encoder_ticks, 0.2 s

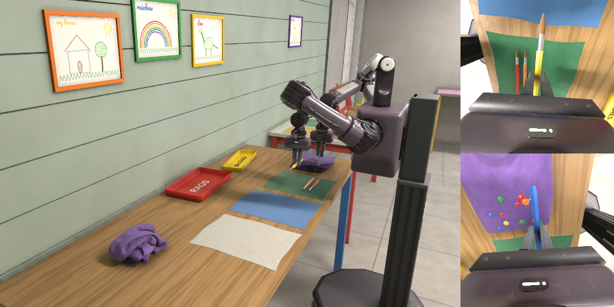R joints 136 52 -130 134 -71 18 75, 356 -208 882, 0 0 -100, -100 -2 0, 12. L joints 126 25 -111 120 -69 26 95, 382 64 911, 0 0 -100, 100 3 0, 12. Torso joints 611. Base. Camera -196 1641 1486, 49 -82 -31, -86 -51 0
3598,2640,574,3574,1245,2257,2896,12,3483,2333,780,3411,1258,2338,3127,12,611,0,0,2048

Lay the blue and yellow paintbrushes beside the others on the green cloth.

3609,2675,555,3569,1225,2250,2853,9,3437,2262,791,3382,1277,2303,3175,9,611,0,0,2048
